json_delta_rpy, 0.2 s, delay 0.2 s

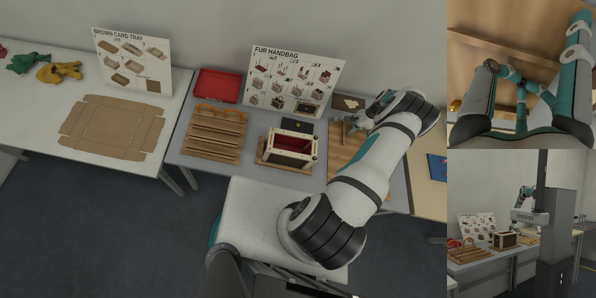R 652 -330 2, 0 0 -100, 81 -59 0, 13, tips 0 -14 133, 105 -34 137, 9 12 132, -9 12 132, -105 -34 136. Base. Camera 0 199 938, 38 9 -92, 24 -97 0

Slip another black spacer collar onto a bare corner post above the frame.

{"arm": {"position": {"x": -3.7, "y": 9.7, "z": 26.0}, "rotation": {"roll": 0.1, "pitch": 0.1, "yaw": 0.5}, "grip": 0.00, "little": {"little_x": -0.8, "little_y": -0.5, "little_z": -1.3}}}
